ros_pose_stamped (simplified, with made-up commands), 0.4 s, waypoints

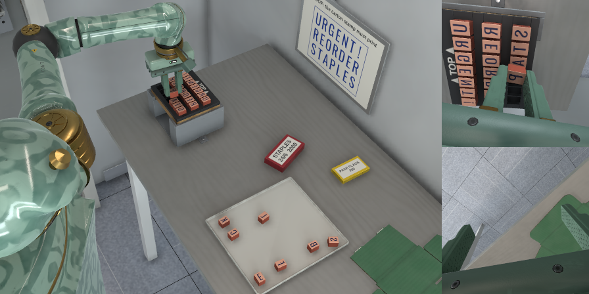R 467 -227 263, 0 0 -100, 0 100 0, 110. L 226 646 136, 1 -1 -100, -91 -41 0, 21. Base. Camera 365 -373 1066, -1 66 -75, 100 2 0
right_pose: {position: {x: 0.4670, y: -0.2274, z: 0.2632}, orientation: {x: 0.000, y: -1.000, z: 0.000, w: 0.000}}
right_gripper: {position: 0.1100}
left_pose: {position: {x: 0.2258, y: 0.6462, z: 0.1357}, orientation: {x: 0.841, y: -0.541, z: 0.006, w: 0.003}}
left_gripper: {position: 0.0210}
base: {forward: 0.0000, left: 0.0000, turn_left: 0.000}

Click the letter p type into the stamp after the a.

right_pose: {position: {x: 0.4673, y: -0.2278, z: 0.2622}, orientation: {x: 0.000, y: -1.000, z: 0.000, w: 0.000}}
left_pose: {position: {x: 0.2171, y: 0.6528, z: 0.1325}, orientation: {x: 0.875, y: -0.483, z: 0.006, w: 0.002}}
left_gripper: {position: 0.0000}
base: {forward: 0.0000, left: 0.0001, turn_left: 0.000}
